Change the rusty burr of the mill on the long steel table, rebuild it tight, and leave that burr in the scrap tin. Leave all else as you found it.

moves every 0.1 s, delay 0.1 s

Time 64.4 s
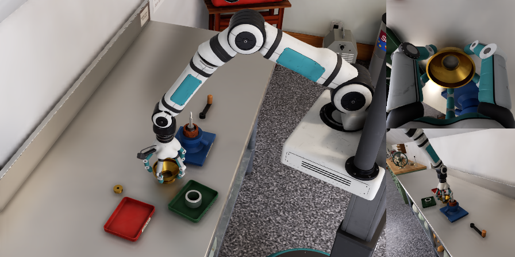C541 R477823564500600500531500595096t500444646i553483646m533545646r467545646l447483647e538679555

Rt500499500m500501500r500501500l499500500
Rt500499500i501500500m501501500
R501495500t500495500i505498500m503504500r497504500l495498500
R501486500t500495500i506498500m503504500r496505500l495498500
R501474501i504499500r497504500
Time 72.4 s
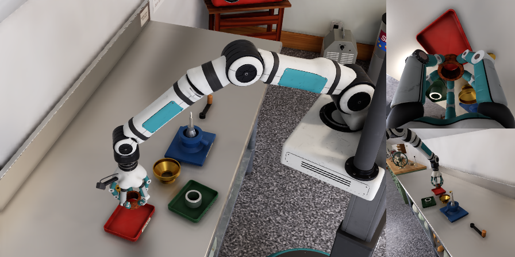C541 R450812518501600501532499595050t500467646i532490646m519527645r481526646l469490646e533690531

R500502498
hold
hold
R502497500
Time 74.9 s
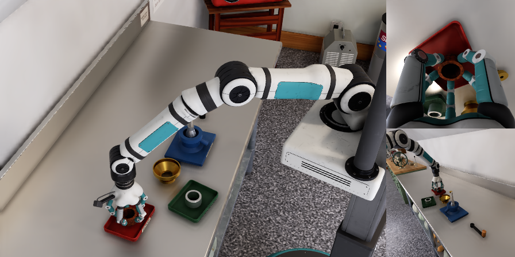C541 R447825515500600500531500595055t500465646i534489646m520529646r480528646l467490646e530704529

R512474505t500491500i509497500m506507500r494508500l491497500
R524471509i507498500
R537474513
R546480516
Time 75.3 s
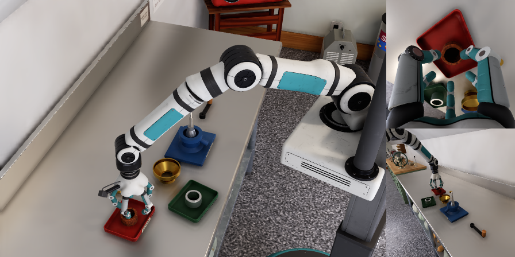C541 R454815517500600500531500595073t500456646i542486646m526536646r474536646l458487646e533691530

R550486518
R551489519
R552491519m500500501
R552493519l500500501
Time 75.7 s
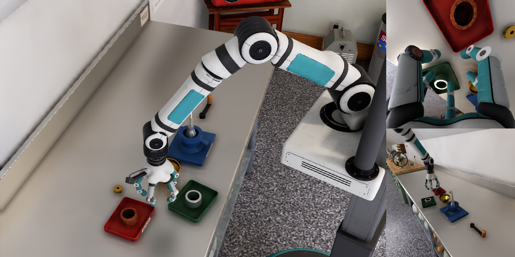C541 R475809525500600500531500595074t500455646i543486646m527536646r474537646l458486646e541672534

R552496519
R550500519
R541505515
R529508510
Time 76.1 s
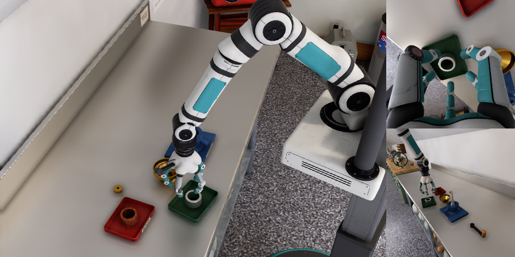C541 R496809533500600500531500595074t500455646i543486646m527536647r474537646l457486647e550660538

R515506505
hold
hold
hold
hold
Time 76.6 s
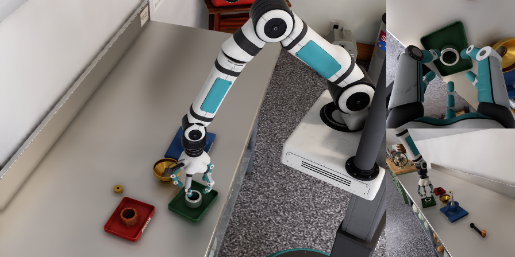C541 R501811535500600500531500595074t500455646i543486646m527536647r474537646l457486647e551659539

R501510498
R501521496
R501527497
R500527499
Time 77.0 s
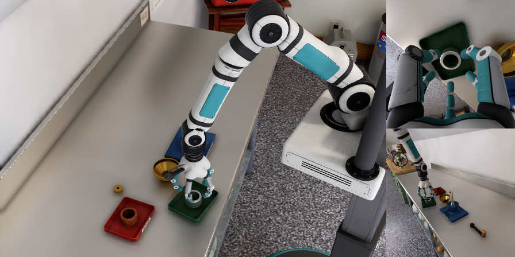C541 R501817534501600500531500595074t500455646i543486646m527536647r474537646l457486647e548663538

R501521500
R501514500
R502506500
hold
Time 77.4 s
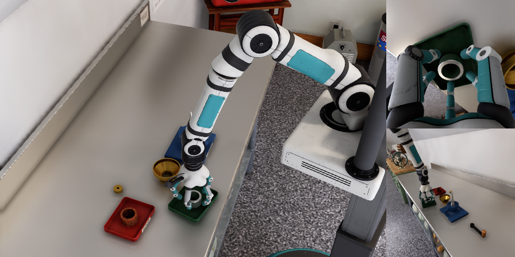C541 R501826534501600500531500595074t500455646i543486646m527536647r474537646l457486647e543670537

hold
Rt500501501i499500501m498498500r500499501l503501500
Rt500504501i496501501m496495500r502496501l506502500
Rt500508500i493502500m495493499r505494500l509503499
Rt500510500i490503500m494492500r506492500l510503500
